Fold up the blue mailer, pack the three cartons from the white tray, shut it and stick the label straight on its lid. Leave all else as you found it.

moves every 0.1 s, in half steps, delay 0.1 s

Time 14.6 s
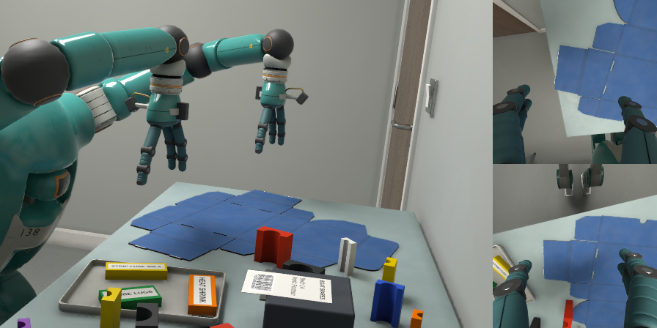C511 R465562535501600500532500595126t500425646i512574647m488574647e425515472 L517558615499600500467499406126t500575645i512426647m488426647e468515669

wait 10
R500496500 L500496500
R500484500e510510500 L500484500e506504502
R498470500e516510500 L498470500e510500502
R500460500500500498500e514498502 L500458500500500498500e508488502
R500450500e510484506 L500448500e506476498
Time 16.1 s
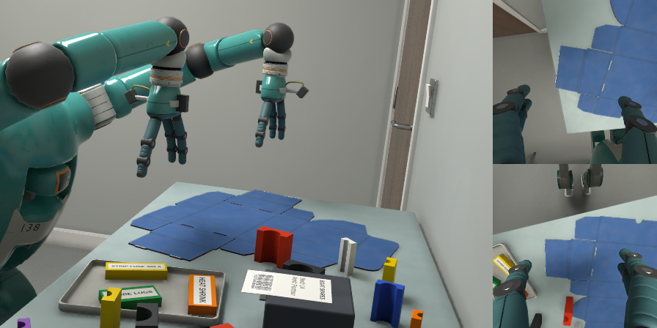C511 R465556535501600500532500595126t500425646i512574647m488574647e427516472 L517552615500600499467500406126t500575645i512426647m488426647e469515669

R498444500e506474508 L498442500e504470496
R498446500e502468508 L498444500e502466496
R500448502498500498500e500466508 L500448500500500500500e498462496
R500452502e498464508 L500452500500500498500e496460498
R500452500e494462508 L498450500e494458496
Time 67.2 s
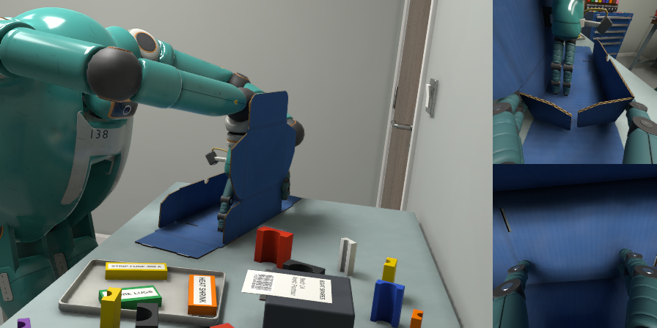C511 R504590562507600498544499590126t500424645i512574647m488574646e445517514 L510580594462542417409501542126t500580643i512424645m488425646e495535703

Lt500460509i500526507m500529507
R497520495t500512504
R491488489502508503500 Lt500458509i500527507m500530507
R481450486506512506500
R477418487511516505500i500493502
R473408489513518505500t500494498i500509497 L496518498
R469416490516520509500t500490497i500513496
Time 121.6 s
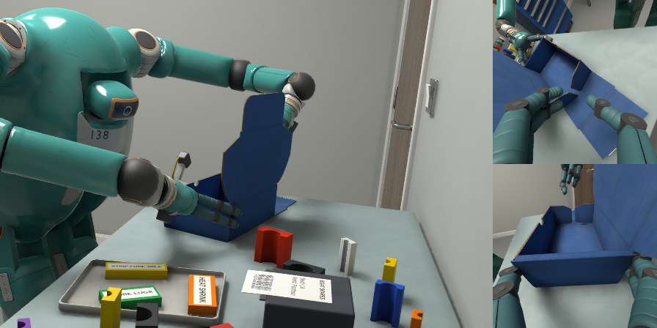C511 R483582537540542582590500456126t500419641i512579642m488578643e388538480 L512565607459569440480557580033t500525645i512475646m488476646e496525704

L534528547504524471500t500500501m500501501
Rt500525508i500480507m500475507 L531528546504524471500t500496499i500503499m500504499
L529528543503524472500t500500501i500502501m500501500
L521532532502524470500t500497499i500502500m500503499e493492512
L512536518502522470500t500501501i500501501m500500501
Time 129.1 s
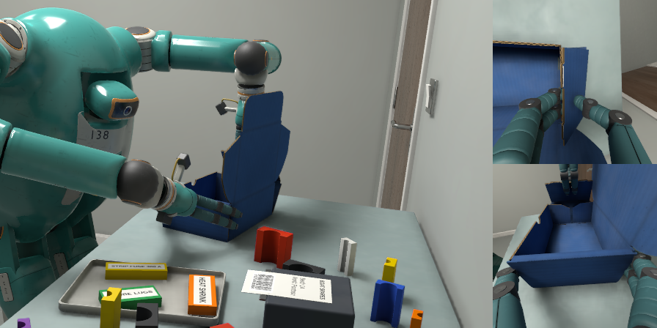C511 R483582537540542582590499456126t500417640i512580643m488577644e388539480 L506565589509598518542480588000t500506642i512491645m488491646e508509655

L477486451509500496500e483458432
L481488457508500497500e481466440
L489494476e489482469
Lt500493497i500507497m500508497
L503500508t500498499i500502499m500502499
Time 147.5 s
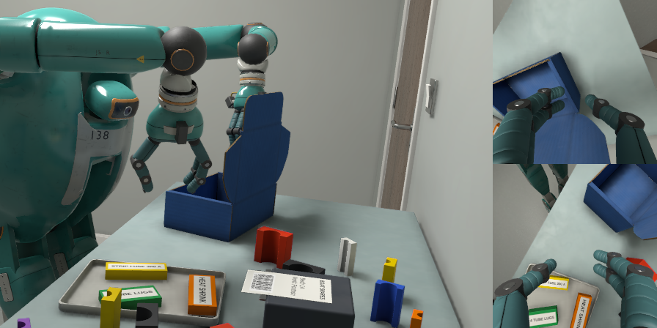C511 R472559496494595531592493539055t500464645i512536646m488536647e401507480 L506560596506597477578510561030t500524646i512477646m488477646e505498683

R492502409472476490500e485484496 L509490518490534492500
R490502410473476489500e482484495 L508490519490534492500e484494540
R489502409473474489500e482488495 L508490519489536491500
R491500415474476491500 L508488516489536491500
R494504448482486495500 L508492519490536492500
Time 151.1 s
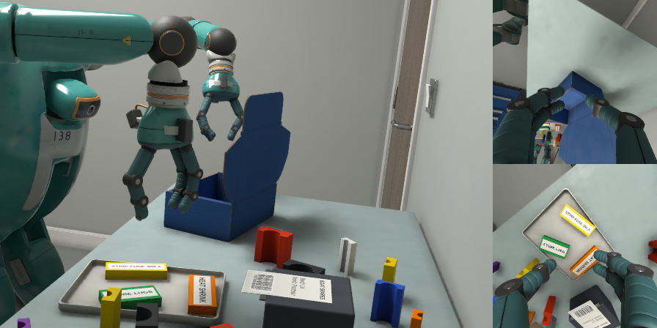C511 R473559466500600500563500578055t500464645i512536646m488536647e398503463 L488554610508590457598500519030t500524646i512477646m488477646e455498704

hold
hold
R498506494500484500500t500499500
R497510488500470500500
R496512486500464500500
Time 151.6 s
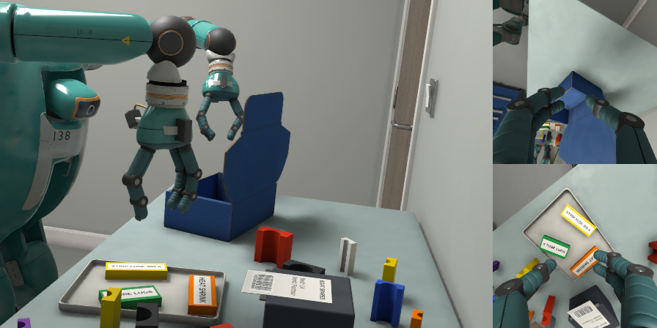C511 R473560465500600500557500582055t500463645i512536646m488536647e398504462 L488554610508590457598500519030t500524646i512477646m488477646e455498704

R497514488500464500500
R497514488500464500500
R497512488500464500500
R496512486500464500500
R496512486500464500500
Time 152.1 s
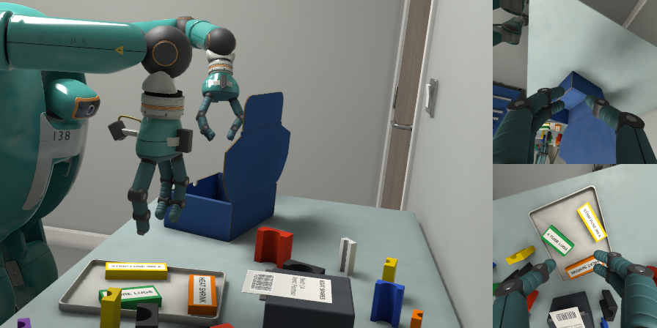C511 R472563461500600500526500596056t500463645i512536646m488536647e397506462 L488554610508590457598500519030t500524646i512477646m488477646e455498704

R496512486500464500500
R497514488499464498500
R495514489499466498500
R495512489500468500500
R497512488500470500500
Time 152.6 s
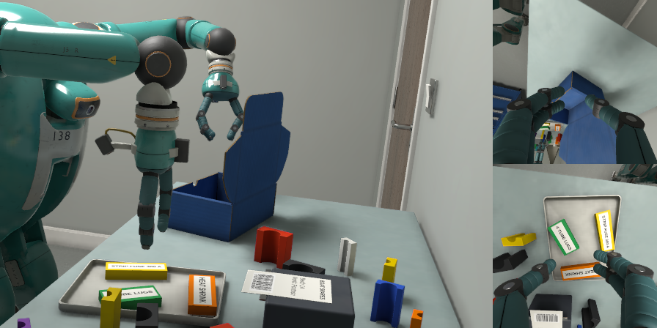C511 R471567458500600500494500600056t500463645i512536646m488536647e396508461 L488554610508590457598500519030t500524646i512477646m488477646e455498704

R498514490500472500500e500498500
R499514492500476500500
R499514492500476500500
R496530491500472500500
R497544488500468500500
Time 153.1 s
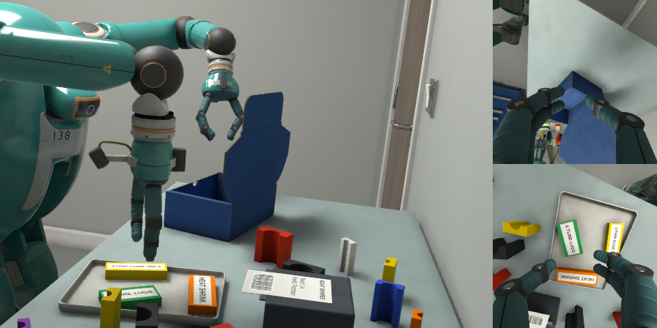C511 R470570455500600500472500596056t500463645i512536646m488536647e395508461 L488554610508590457598500519030t500524646i512477646m488477646e454498704

R499554492500478500500
R499554498
R500536500
R500512500
hold
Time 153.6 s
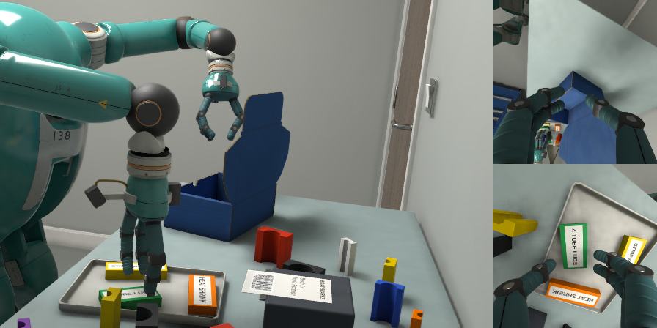C511 R470582454500600500457500590056t500463645i512536646m488536647e396514461 L488554610508590457598500519030t500524646i512477646m488477646e454498704

hold
R501516502
R502532504500502500500
R500536504
R501526502
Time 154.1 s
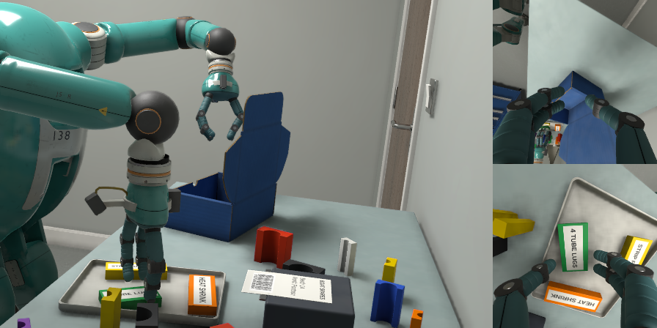C511 R470587454500600500458500591056t500463645i512536646m488536647e396516461 L488554610508590457598500519030t500524646i512477646m488477646e455498704

hold
R500504500
hold
Rt500505500i500495500m500495500
hold
hold
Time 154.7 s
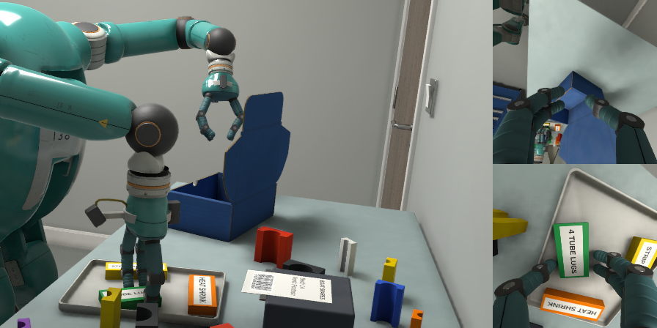C511 R470589455500600500458500591053t500464645i512534646m488534647e396517462 L488554610508590457598500519030t500524646i512477646m488477646e454498704

Rt500505500i500495500m500495500
Rt500505500i500495500m500495500
Rt500505500m500495500
Rt500505500i500495500m500495500
Rt500499500i500499500m500499500
Rt500503499i500498499m500498499
Rt500507498i500496499m500495499
Rt500510498i500494499m500494499
hold
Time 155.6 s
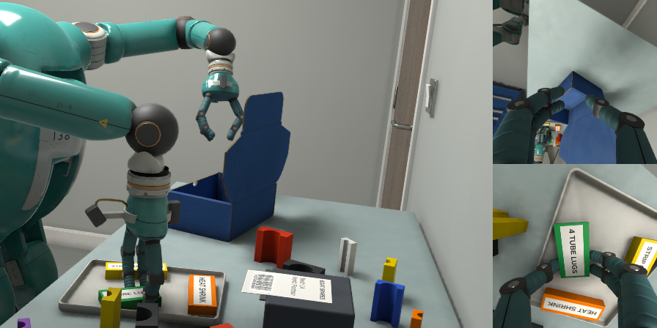C511 R470589455500600500458500591040t500471645i512528646m488528646e396517462 L488554610508590457598500519030t500524646i512477646m488477646e455498704

Ri500494499m500493499
Ri500493499
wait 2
R500492500
R500478500
R500458500
R498446501
R500436504
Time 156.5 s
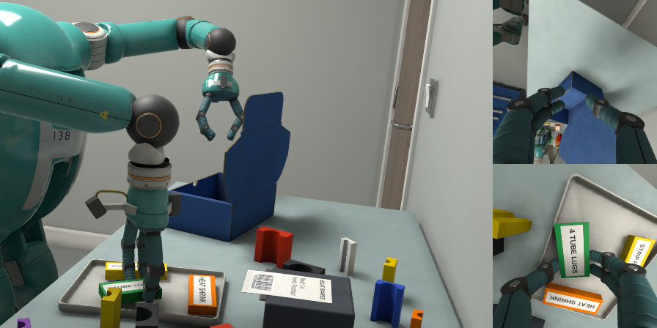C511 R470583455500600500458500591040t500471645i512527647m488528647e395513461 L488554610508590457598500519030t500524646i512477646m488477646e454498704

R501434513500504500500e497466499
R503438538500510500500
R504450566501516502500
R504466587501522502500
R505480598501526502500
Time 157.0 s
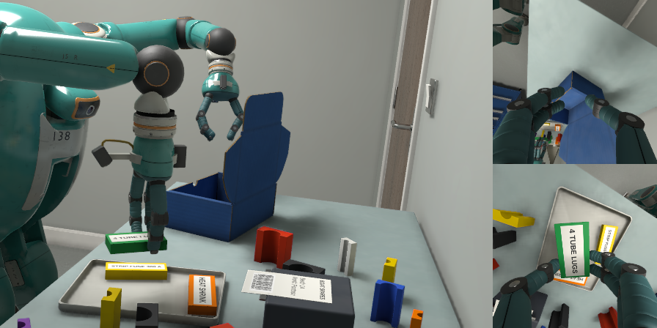C511 R471567465500600500467500594040t500471645i512527647m488528647e396507461 L488554610508590457598500519030t500524646i512477646m488477646e455498704

R507490603500526500500
R508496605500528500500e530496515
R506500606501528502500
R507500608501528502500
R507504608501528502500
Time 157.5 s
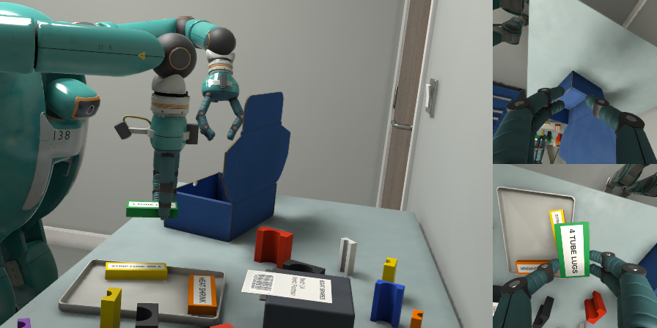C511 R472565493500600500491500600040t500471645i512527647m488528647e404507466 L488554610508590457598500519030t500524646i512477646m488477646e454498704

R508500605500528500500
R510500605500528500500
R513500603501528502500e557500541
R526500598503528501500
R542498593502528499500
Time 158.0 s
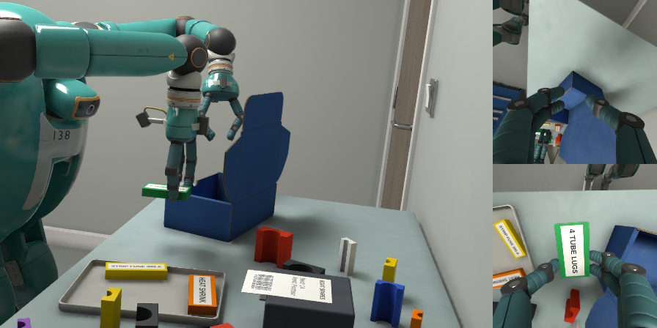C511 R475566519500600499514501599040t500471645i512527647m488528647e416508473 L488554610508590457598500519030t500524646i512477646m488477646e454498704

R554498590500526500500
R561502587500526500500
R563504586500524500500
R562508585500518500500
R559522577501510497500
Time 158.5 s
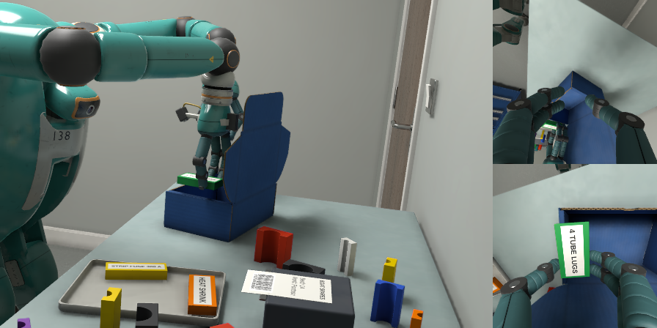C511 R489566543499600500538500593040t500471645i512527647m488528647e434510493 L488554610508590457598500519030t500524646i512477646m488477646e455498704

R551534570501504497500
R535546546e522518558
R518554521e510520528
R507558506
R501560502
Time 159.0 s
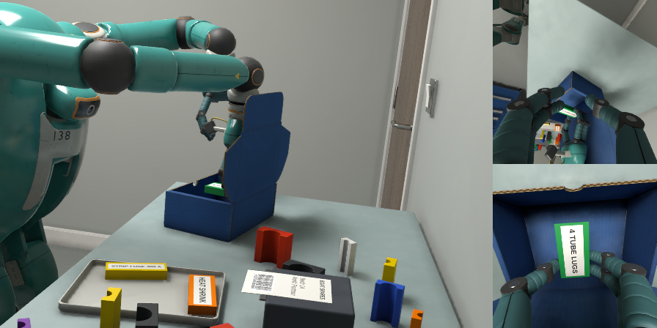C511 R500576558500600500542500591040t500471645i512527647m488528647e442514511 L488554610508590457598500519030t500524646i512477646m488477646e454498704

R500550500
R500540500
R500528500
R500520500t500507499i500495499m500495499
Rt500502500i500498500m500498500
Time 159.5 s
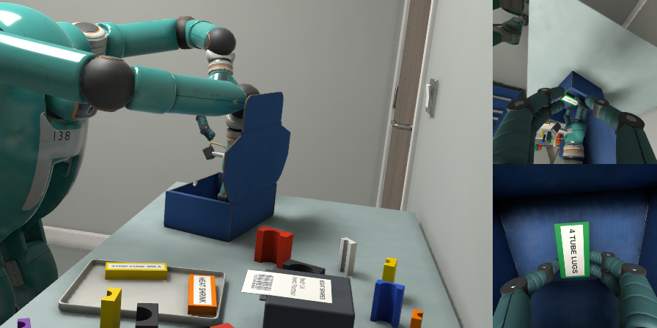C511 R500588559500600500542500591040t500471645i512527647m488528647e442521512 L488554610508590457598500519030t500524646i512477646m488477646e455498704

Rt500499500i500501500m500501500
Rt500498500i500502500m500502500
Rt500496500i500504500m500504500
Rt500495500i500505500m500505500
R499502498t500491500i500510500m500510500
Rt500490500i500510500m500510500
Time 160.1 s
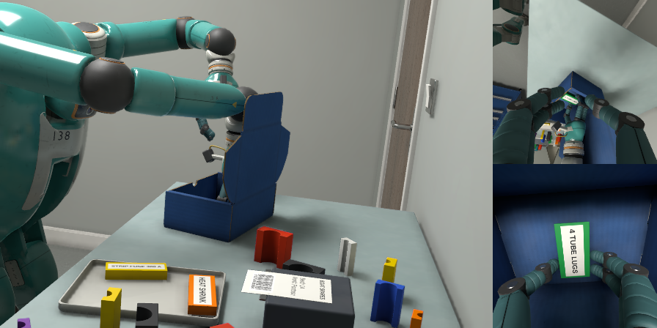C511 R500589559500600500542500591046t500467645i512531646m488531646e442522513 L488554610508590457598500519030t500524646i512477646m488477646e455498704

Rt500491500i500509500m500509500
Ri500507500m500507500
R500494500
R500484500t500501500i500501500m500500501
R500460500t500506500i500495500m500495500
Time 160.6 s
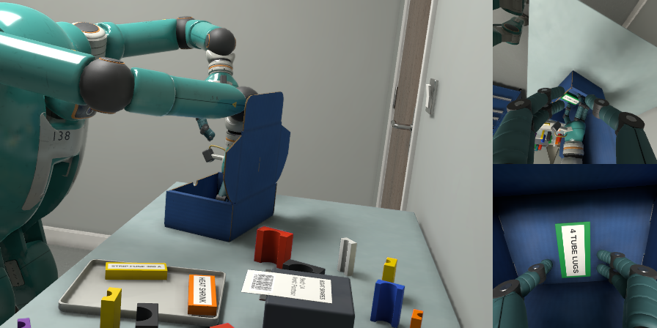C511 R500588558500600500542500591066t500458645i512541646m488541646e442521512 L488554610508590457598500519030t500524646i512477646m488477646e455498704

R498438501t500510499i500491499m500491499
R494426496t500501500i500499500m500499500
R489424489t500504500i500497500m500497500
R473438466t500500501e483460455
R453452442498502501500t500504500i500497500m500497500
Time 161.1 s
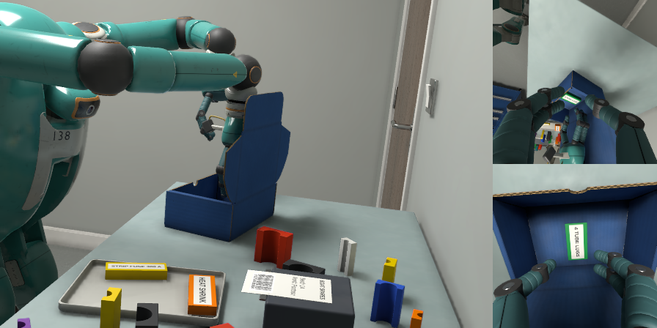C511 R497570555500600500542500591054t500465645i512535646m488535646e440512506 L488554610508590457598500519030t500524646i512477646m488477646e454498704

R437472424498510501500t500506499i500495499m500495499
R431486419501518502500t500499500i500499500m500499500
R429494415501526502500t500498500m500501500
R429498415501532502500i500502501
R430500417501536502500
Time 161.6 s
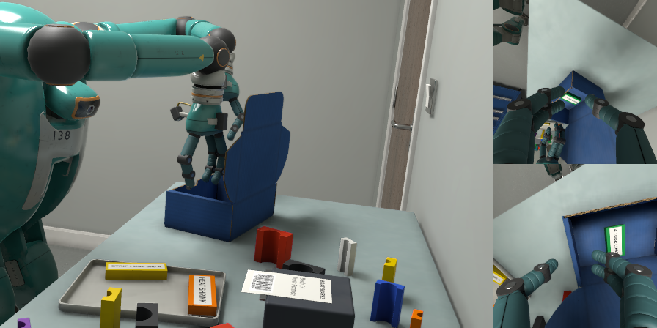C511 R480565534501600500558500581051t500465645i512533646m488533646e425509482 L488554610508590457598500519030t500524646i512477646m488477646e454498704

R432502416501536502500e424486428
R448500413499536503500
R471500410499536503500
R502500408500536500500
R530500402500534500500
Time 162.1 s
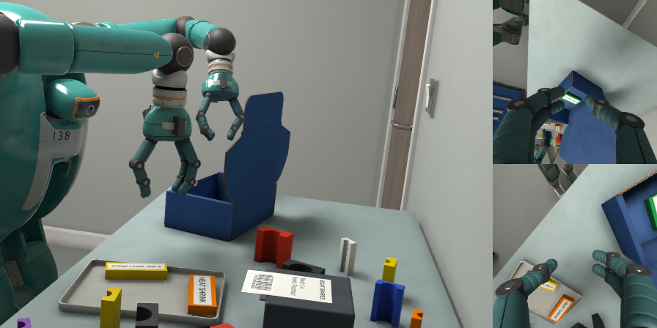C511 R468565512500600500580500560052t500465645i512534647m488534646e409507469 L488554610508590457598500519030t500524646i512477646m488477646e454498704

R545500401500534500500
R548500399500536500500
R547502402500534500500
R546506402498534501500
R544516405497534499500
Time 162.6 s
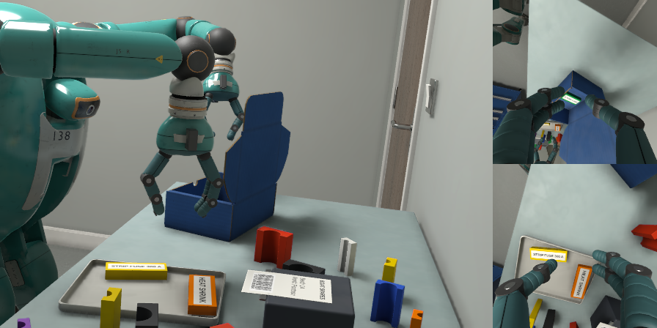C511 R481566483499600501596500528052t500465645i512534647m488534646e408508467 L488554610508590457598500519030t500524646i512477646m488477646e454498704

R544528410499532498500e527510517
R532542432499524498500
R521548456497516499500
R510556478
R504558494
